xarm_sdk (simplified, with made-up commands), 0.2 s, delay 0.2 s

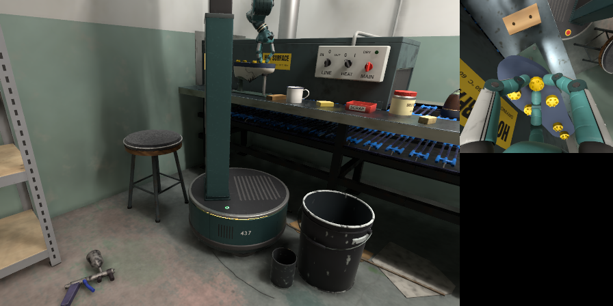R 164 341 884, 0 0 -100, -95 32 0, 26, tips 0 -21 152, 19 11 152, -18 10 152. Base. Camera -197 -1219 910, 11 93 -35, 99 -11 3
arm.set_servo_cartesian([164.0, 340.7, 883.7, 179.8, 0.0, -108.6])
arm.set_gripper_position(149)
arm.move_thumb(0.0, -21.2, 152.2)
arm.move_index(19.2, 11.1, 152.4)
arm.move_middle(-17.7, 10.2, 152.2)
base.move(0.0, 0.0, 0.0)

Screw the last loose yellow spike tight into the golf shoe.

arm.set_servo_cartesian([163.4, 339.3, 885.7, 179.5, 0.1, -53.5])
arm.set_gripper_position(165)
arm.move_thumb(0.0, -21.7, 152.2)
arm.move_index(18.8, 10.9, 152.4)
arm.move_middle(-18.8, 10.6, 152.3)
base.move(0.3, 0.0, 0.0)
